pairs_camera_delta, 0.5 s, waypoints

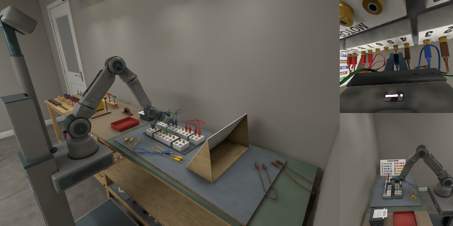R 38 74 1298, 75 38 53, -45 -30 84, 12. Base. Camera 629, -4 -93 -36

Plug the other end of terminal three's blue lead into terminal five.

position x=+0 y=+10 z=+4 rotation rx=+0.0 ry=-0.1 rz=+0.2 grip=-12 | base forward=+0 left=+0 turn_left=+0.0
